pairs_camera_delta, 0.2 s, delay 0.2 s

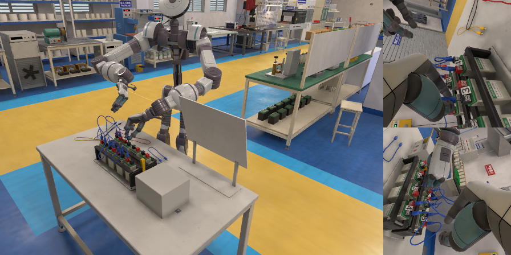R -476 -115 1637, -53 85 -7, 49 24 -84, 9, tips 21 37 153, 23 79 155, 9 54 93. L -366 50 1539, -43 88 -19, 85 33 -41, 0, tips 22 -44 153, 25 -71 155, 9 -56 78. Base. Camera 920, 3 -90 -44

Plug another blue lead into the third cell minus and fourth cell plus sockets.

R: position x=+0 y=+0 z=+0 grip=-1 thumb thumb_x=+0 thumb_y=+0 thumb_z=+0 index index_x=+0 index_y=+0 index_z=+0 middle middle_x=+0 middle_y=+0 middle_z=+0 | L: position x=+1 y=+4 z=+2 thumb thumb_x=+2 thumb_y=-12 thumb_z=-4 index index_x=+2 index_y=+11 index_z=-4 middle middle_x=+0 middle_y=+0 middle_z=+0 | base forward=+0 left=+0 turn_left=+0.0
